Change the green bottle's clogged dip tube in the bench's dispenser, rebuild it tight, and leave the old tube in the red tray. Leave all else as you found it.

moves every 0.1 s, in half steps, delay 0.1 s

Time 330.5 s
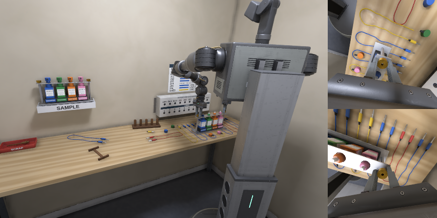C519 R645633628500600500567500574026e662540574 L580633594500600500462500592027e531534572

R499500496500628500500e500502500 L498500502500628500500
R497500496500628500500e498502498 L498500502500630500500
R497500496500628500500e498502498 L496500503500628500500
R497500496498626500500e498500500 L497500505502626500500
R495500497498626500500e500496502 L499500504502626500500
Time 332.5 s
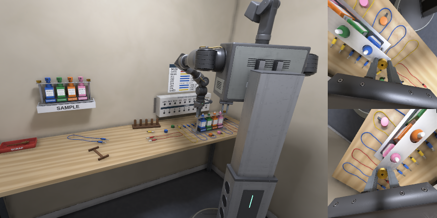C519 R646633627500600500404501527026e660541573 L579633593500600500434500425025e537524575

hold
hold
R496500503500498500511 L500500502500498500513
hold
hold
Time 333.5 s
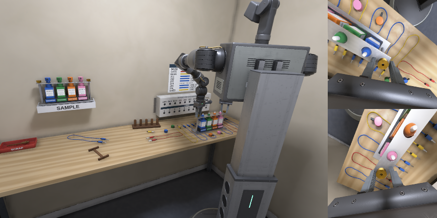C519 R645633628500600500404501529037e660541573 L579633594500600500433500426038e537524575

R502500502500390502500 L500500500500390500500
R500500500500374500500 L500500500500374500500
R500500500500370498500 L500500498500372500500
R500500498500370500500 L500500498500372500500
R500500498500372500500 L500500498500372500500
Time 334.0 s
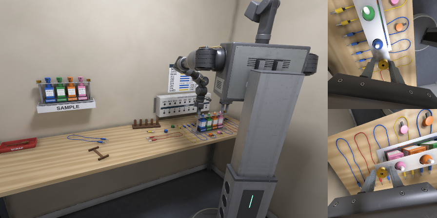C519 R645633628500600500421500439037e665536575 L580633594500600500521500402038e533532573

R502500500500374500500e509490504 L500500500500372500500
R500500500500374500500e500502500 L502500500500372500500
R500500500500374500500e500506498 L500500500500372500500
R500500500500372500500e500502500 L500500500500372502500
R500500498500372500500e502500502 L500500498500372502500e499510496
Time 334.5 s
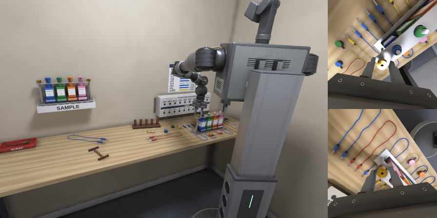C519 R645633628500600500516500401037e666535576 L579633594500600500596500473038e530539570

R500500500500372500500e500498502 L500500500500372500500
R500498500500370500500e500498500 L502500500502372500500e498496500
R500500500500372500500e500500500 L500500500500372500500
R498500500500372500500e500500500 L500498500500372500500e503494504
R500500500500372500500e500500500 L500500498500372500500e500502502
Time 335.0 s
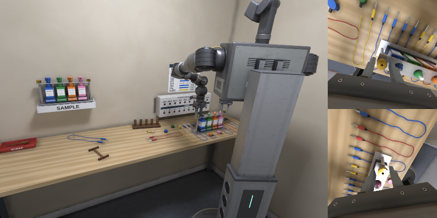C519 R645633628500600500595500469037e667535576 L579633594500600500568500573038e530540570

R500498500500372500500e500500500 L500500500500372500500e503494504
R502498500500372500500e502500500 L500500500500372500500
R500500498500372500500e500500500 L500500500500372500500e502500502
R500500498500370500500e500500500 L500500498500372500500e501498504
R500500500500372500500e500500500 L500498500500372500500e502496502
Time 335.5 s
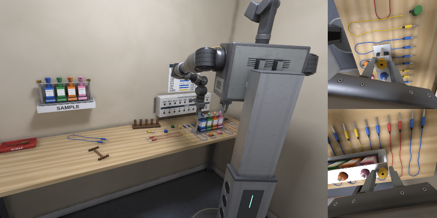C519 R645633628500600500571500570037e667535576 L579633594500600500467500594038e530539570

R500500500500372500500e500500500 L500500498500372500500e502500500
R500500500500372500500e498500500 L500500500500372500500e502502500
R500500498500398500500 L502500500500398500500
R500500500500444500500 L500500500500444500500
L500500500500482500500
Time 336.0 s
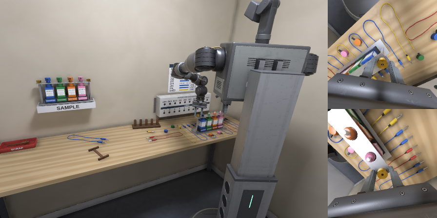C519 R645633628500600500481500598037e667534576 L580633594500600500403500525038e530541570

hold
hold
R500500500500500500463 L500498500500500500462
hold
hold
hold
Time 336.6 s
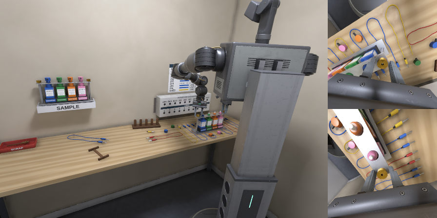C519 R645633628500600500478500598027e667534576 L579633594500600500402500522028e530540570

hold
hold
R500498500500508500500 L500500500500508500500
R500498500500548500500 L500500500500548500500
R500498500500594500500 L500500500500594500500
R500498500500622500500 L500500500500622500500e506468511
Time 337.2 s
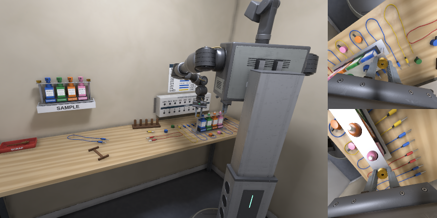C519 R645633628500600500498500600027e666536575 L580633594500600500409500541027e530539570

R500498500500628500500e475528487 L500500500500628500500
R500498498500628500500 L498500500500630500500
R500498498500628500500e484512493 L498500500500628500500
R499498496500628500500e498502498 L498500500500628500500
R497498496500626500500e502498500 L496500503500628500500
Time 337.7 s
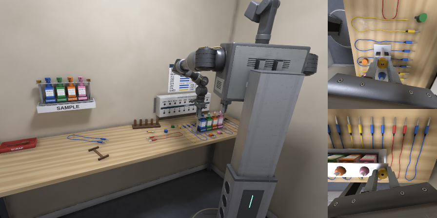C519 R645633628500600500588500548027e661540573 L580633593500600500493500600027e532531573

R497498496500626500500e500500500 L496500503500628500500
R497498496498626500500e502498502 L497500505500628500500
R497498496498628500500e502496502 L497500505500628500500
R495498497498626500500e500496500 L497500505502628500500e513484502
R495498497498628500500e498498498 L499500506502628500500e504500497
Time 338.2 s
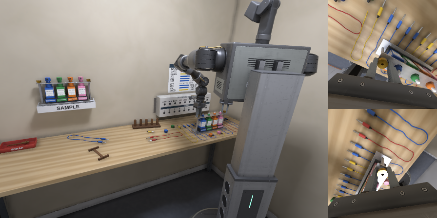C519 R646634628500600501583500444027e662540573 L580633593500600499585500552027e536525575

R493500497498626502500e498500498 L499500506502628500500e500502500
R493500497500626502500e500500500 L501500506502628500500e501500504
R493500497500626502500e500500500 L501500506502628500500e498502502
R494500499500628502500e500500502 L501500506502628498500
R492498500500628502500e498498500 L503500505500628498500e502498500
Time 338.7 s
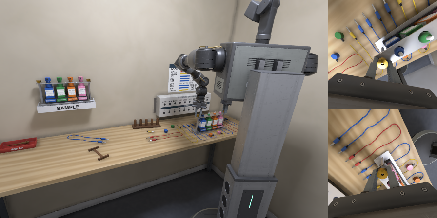C519 R646634628501600500490500401027e661540573 L579633593499600499586500449027e536525575

R492498500500628502500e500498502 L503500505500630498500e498506498
R492498502500628502500e500498502 L503500505500630498500
R492500502500628502500e500498502 L505500505500630498500e500500500
R495500503500628502500e498498500 L505500503500630498500e498504498
R495498503502626500500e496498501 L505500503500628498500
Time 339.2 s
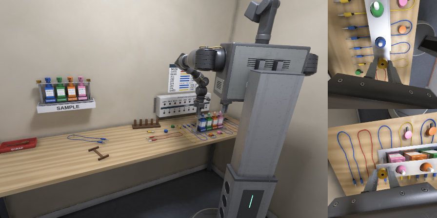C519 R646634627500600499407500464027e661540573 L579633593499600500494500400027e536525574

R495498503502618500500e493502497 L504500501500620498500e509488502
R496498503502580500500 L504500501500582498500
hold
R496498503500506500500
hold
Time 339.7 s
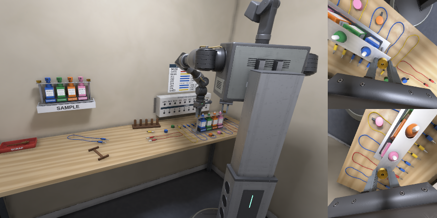C519 R646634627500600499405500530027e659541572 L579633594500600500432500426027e537523575

hold
hold
R498498502502498500511 L504500501500500500511
hold
hold
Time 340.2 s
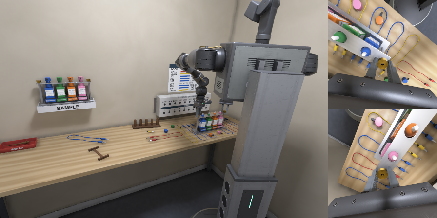C519 R646634627500600500405500531027e660541573 L579633594499600500432500427028e538523575

R498500502
R498500500500472500500 L500500498500474498500
R500500500500426500500e513494505 L500500498500428498500
R502498500500390500500e511496504 L498500498500390500500
R500500500500376500500e500500500 L500500500500374500500
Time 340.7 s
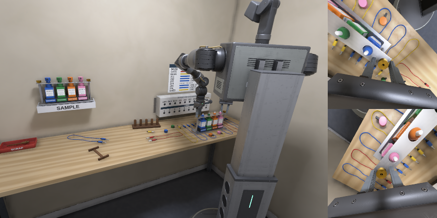C519 R645633628500600500400500500038e661540573 L580633594500600500457500410038e535526574

R500500500500374500500e498502498 L500500500500372500500
R500500500500370500500e496502501 L500500500500372500500
R500500500500370500500 L500500500500372500500
R500500500500372500500 L500500500500374500500
R500498500500372500500 L502500500500372500500
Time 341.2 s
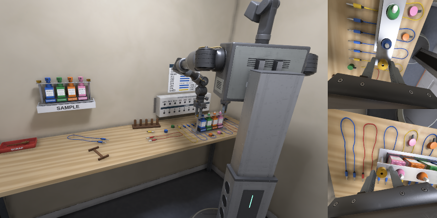C519 R645634628500600500454500411038e663539574 L579633594500600500560500420038e531534572

R500500498500372500500 L502500500500372502500
R502500500500372500500 L500500498500370500500
R502500498500374500500e505488503 L500500500500372500500e494522491
R500498500500372500500e500498500 L498500500500372500500e498506498
R498500498500372500500e498500500 L502500500500374500500e501498504
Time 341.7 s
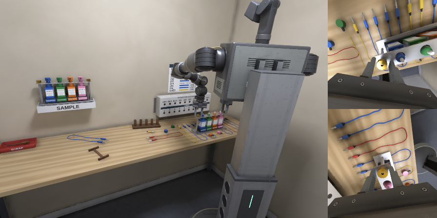C519 R645633628500600500557500418038e666535576 L579633594500600500599500517038e530540570

R500502500500372500500e500500500 L502500500500372500500e500498502
R500500500500372500500e500500500 L502500498500372500500e500502500
R500500500500372500500e500500500 L500500498500372502500e502502500
R500500500500372500500e502500500 L500500498500372500500e502496500
R500500500500372500500e502498500 L500500500500372500500
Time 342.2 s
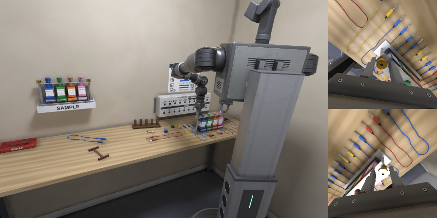C519 R645634628500600500599500512038e666535576 L579634594500600500531500595038e530540570

R500498500500372500500e502498500 L500498500500372500500e500498500
R500500500500372500500e500500500 L500500500500372500500e500502500
R500498500500372500500e500500500 L500498502500372500500e502492502
R500500500500372500500e500500498 L500500498500372500500
R500500500500372500500e500500500 L500498500500372500500e500498500
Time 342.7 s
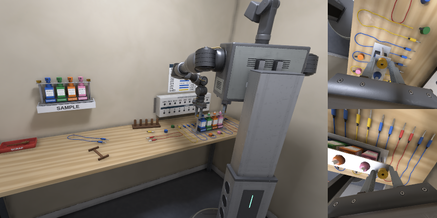C519 R645633628500600500535500594038e666534576 L579633594500600500430500572038e530540570

R500500498500398500500 L500502498500398500500
R500498498500444500500 L500500502500444500500
L502500500500482500500
L500498500
R500500500500500500500
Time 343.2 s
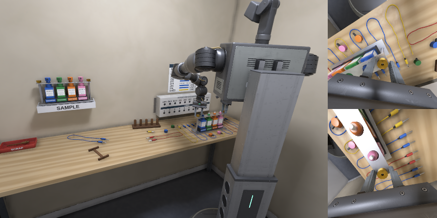C519 R645633628500600500478500598038e667533576 L580634594500600500402500522038e530541570

R500500500
hold
R500500500500500500462 L500500500500500500463
hold
hold
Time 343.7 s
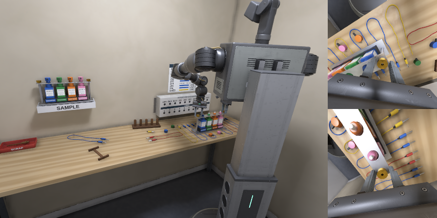C519 R645634628500600500478500598036e667534576 L579633594500600500402500522035e530541570

hold
hold
hold
R500500500500508500500 L500500500500508500500e503492504
R500500500500550500500e493518493 L500500500500548500500e503482505
R500500500500594500500 L500500500500594500500
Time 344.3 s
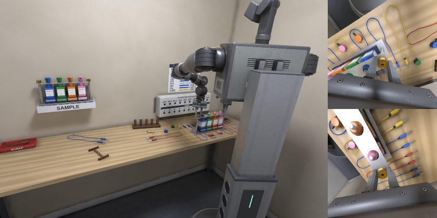C519 R645634628500600500482500598025e666535576 L579633594500600500403500526027e530539570

R500498500500622500500 L500500500500622500500
R500498500500626500500 L500500500500626500500e510470510
R500500498500628500500e475520489 L498500500500628500500
R500500498500628500500e486510493 L498500500500628500500
R498500498500628500500e500500500 L498500500500628500500
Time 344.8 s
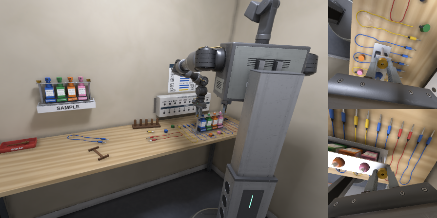C519 R645634628500600500575500566025e661540573 L580634594500600500472500596027e532532572

R497500496500628500500e504498501 L496500503500628500500
R497500496500628500500e504500501 L496500503500628500500
R497500496500626500500e500500500 L497500505500628500500
R497500496500628500500e498500500 L497500505500630500500e513482505
R495500497500628500500e498500498 L499500504502628500500e504496501
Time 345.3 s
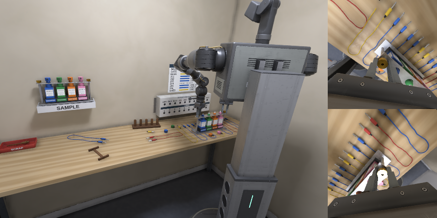C519 R646634628500600501593500464025e661540573 L580634593500600499572500569027e536525574

R495500497498628500500e502498502 L499500506502628500500e504498499
R493500497498626502500e500498502 L499500506502628500500e502500500
R493500497500626502500e498502500 L501500506502626500500e500502500
R493500497500628502500e496502501 L501500506502628500500e502500500
R494500499500628502500e500498502 L501500506502628500500e500500502
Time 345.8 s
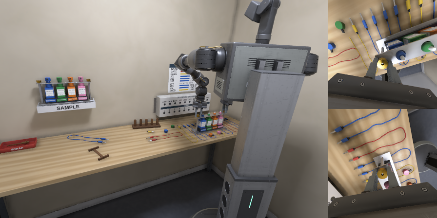C519 R646634628501600500511500401025e661541573 L579634593500600499595500468027e536525574

R494500499500628502500e502498502 L503500505500630498500e502500500
R494500499500628502500e502500500 L503500505500628498500e500502500
R494500501500628502500e500500500 L503500505500630498500e500500500
R494500501500626502500e498500500 L503500505502628498500e500500500
R495500503500628500500e502496500 L505500503500630498500e502502498
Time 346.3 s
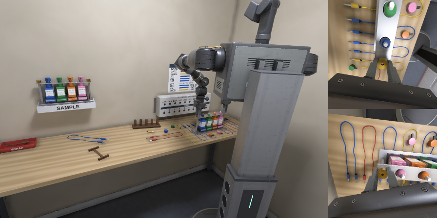C519 R646634628501600500417500444025e661541573 L579634593499600500515500401027e536525575

R495500503502628500500e500498500 L505500503500628498500
R495500503502620500500e500500498 L505500503500622498500
R496500503502580500500 L504500501500580498500
L504500501500534498500
hold
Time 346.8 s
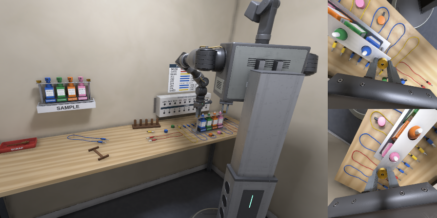C519 R646634628500600499405500530025e660541573 L579634594500600500433500426027e538522575

hold
R496500503500498500513 L504500501500498500511
hold
hold
R502500502502500500500
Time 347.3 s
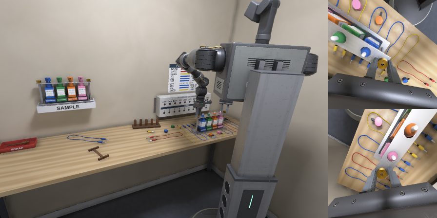C519 R645634628500600499405500530038e659541572 L579634594500600500432500427038e539522575

R502500502502492500500 L500500500500492500500
R502498500500452500500e509496502 L500498498500454500500
R500498500500408500500e500498500 L500498498500410500500
R500498500500384500500e500500500 L498500498500382500500
R498500498500378500500e500500500 L500500500500376500500
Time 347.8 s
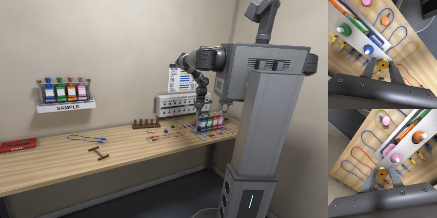C519 R645634628500600500400500491038e660540573 L579634594500600500466500406038e536526574

R500500498500376500500e500502500 L500502500500376500500
R502500500500374500500 L500500500500376500500
R502500500500374500500 L500500498500376500500
R500500500500374500500 L500498500500374500500
R500500500500376500500 L500500500500374502500
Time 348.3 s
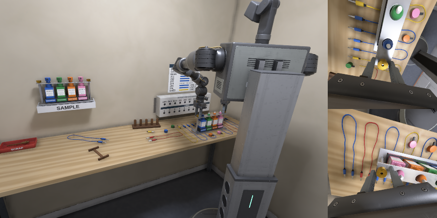C519 R645634628500600500459500409038e664538575 L579634594500600500565500424038e532533572

R500500500500376500500 L500502500500376502500
R502500500500376500500e510484508 L500500500500376500500
R502500500500376500500e505492503 L500500500502376500500
R500500500500376500500e502498500 L500500498500376500500e497512496
R500500500500376500500e500500500 L502500500500376500500
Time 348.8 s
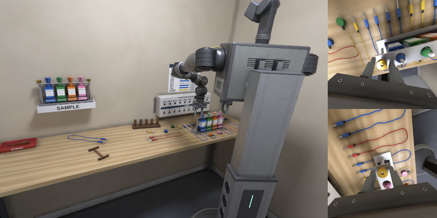C519 R645634628500600500559500420038e666535576 L579634594500600500598500519038e530540570

R500500500500378500500e500500500 L502498500500376500500e502498502
R500498500500378500500e502500500 L500500498500376502500e502500500
R500498498500376500500e502500500 L500498500500376502500e502494502
R500500498500376500500e500502500 L502500500500376500500e500502500
R500500500500374500500e500502500 L502500500500376500500e502496500
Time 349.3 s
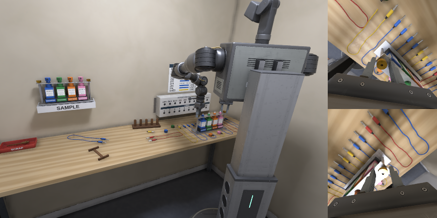C519 R645634628500600500599500511038e667535576 L579634594500600500532500595038e530540570

R498500500500374500500e500502500 L500500500500376500500e502502498
R500500500500376500500e500500500 L500500500500376500500e500496500
R500500500500376500500e500500500 L500500500500376500500
R500500500500376500500e500498500 L500500500500374500500e500498500
R500500498500376500500e502498502 L500500498500374500500
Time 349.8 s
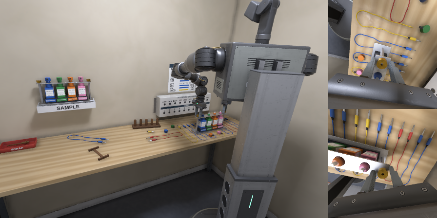C519 R645634628500600500539500592038e666535576 L580634594500600500433500574038e530540570

R500500498500376500500 L500498500500376500500
R500500500500382500500e500492502 L500500498500384500500e495520495
R500498500500422500500 L500500500500424500500
L500500500500466500500
R502500500500494500500
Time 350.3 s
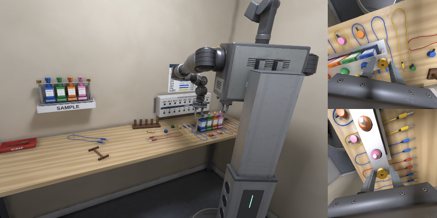C519 R645634628500600500455500589038e667533576 L580634594500600500400500497038e529543569

hold
R500500500
hold
hold
R500500500500500500462 L500500500500500500462
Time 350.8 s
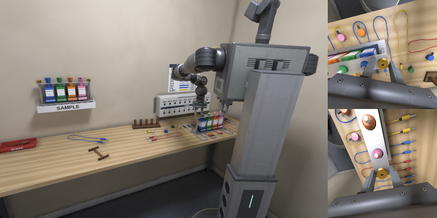C519 R645634628500600500454500589038e667533576 L579634594500600500400500496038e529543569

hold
hold
hold
hold
hold
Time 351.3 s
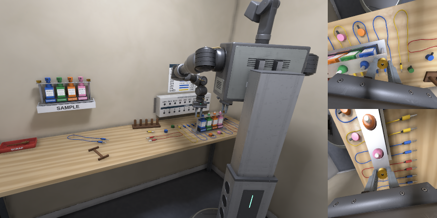C519 R645634628500600500454500589025e667533576 L579634594500600500400500496027e529543569

R500498502500526500500 L502500500500526500500e503488505
R498498502500570500500 L502500500500570500500e509468513
R498498502500606500500 L502500500500606500500
R500498502500620500500 L500500500500620500500
R500498500500624500500 L500500500500622500500
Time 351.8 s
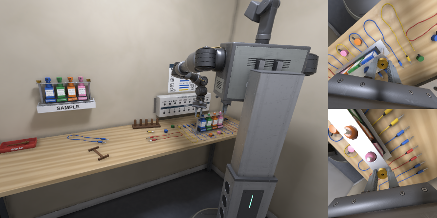C519 R645634628500600500511500599025e664537575 L580634594500600500415500553027e531537571

R500498500500626500500 L500500500500624500500
R500498498500624500500e486512493 L498500500500624500500
R500498498500622500500e498504498 L498500500500622500500
R500498498500624500500e502500500 L498500502500624500500
R497498496500624500500e502500500 L498498502500624500500
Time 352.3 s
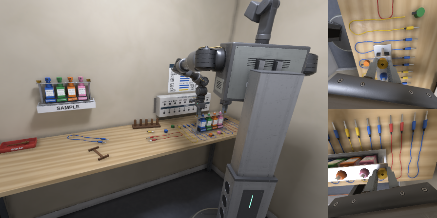C519 R646634628500600500592500539025e661540573 L580634593500600500504500600027e533531573

R497498496500624500500e502498502 L498498502500624500500
R497498496500622500500e502498502 L497498505500622500500
R497498496500624500500e502498502 L499498504500622500500
R495498497498622500500e500498500 L499498504500622500500e507490503
R495498497498622500500e498496502 L499498506502622500500
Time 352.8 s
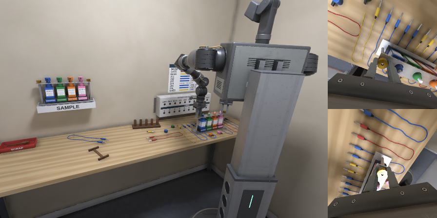C519 R646634628500600501580500439025e661540573 L580634593500600499589500546027e536525574

R495498497498622500500e500498500 L499498506500622500500e502502498
R493498497500624500500e495500497 L501498506500624500500e502500498
R493498497500622502500e496502499 L501498506500622498500e498500500
R493498497500622502500e498500498 L501498506502622498500e498498502
R494498499500622502500e498498500 L503498505502624498500e496502501
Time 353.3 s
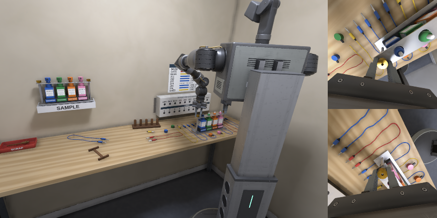C519 R646634628501600500487500401025e661541573 L579634593500600499585500447027e536525575

R494498499500618502500e502498502 L503498505502618498500e498504498
R494498501500610502500e498498500 L503498505502610498500e498502500
R494498501500600502500e500496502 L503498504502600498500e496500503
R494498501500592502500e496500501 L503498504502592498500
R495498503500582500500e500498500 L498498502500582500500e496502499
